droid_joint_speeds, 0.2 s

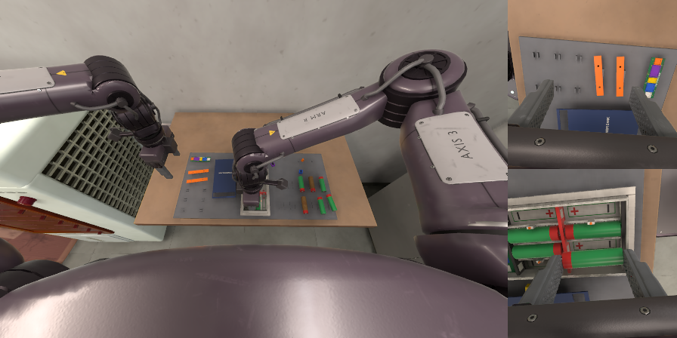R joints 98 9 -114 111 -67 -5 102, 354 9 62, 7 0 -100, -100 2 -7, 64. L joints 123 56 -128 115 -74 12 54, 433 270 158, 0 0 -100, 100 -2 0, 80. Torso joints 808. Base. Head 0 58. Camera 125 3 624, 53 0 -85, 0 -100 0

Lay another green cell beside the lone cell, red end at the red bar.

[-0.03, -0.03, -0.01, -0.03, 0.01, -0.03, 0.00, 0.47, 0.00, 0.01, 0.00, 0.00, 0.00, 0.00, -0.01, 0.27, 0.000, 0.000, 0.000, 0.00, 0.00, 0.00]
